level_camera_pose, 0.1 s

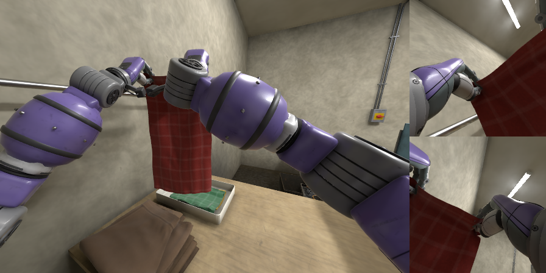R -24 -97 476, 12 24 96, 3 -97 24, 0, tips 14 48 121, 25 49 125, 4 54 126, -12 47 122. L -199 -98 532, 12 24 96, -3 97 -24, 0, tips 14 -49 120, 22 -55 125, 4 -54 126, -13 -48 122. Base. Head 0 12. Camera 468, 0 20 98, 100 0 0
R494476369512524596503403524000t500500500i500500500m500500500r500500500 L450475383512524596497597476000t500500500i500500500m500500500r500500500 B500500500 E500500

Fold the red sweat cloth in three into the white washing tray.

R494475369512524596503403524000t505520489i495485492m501489494 Lt505482491i498516492m501510494 B554498467
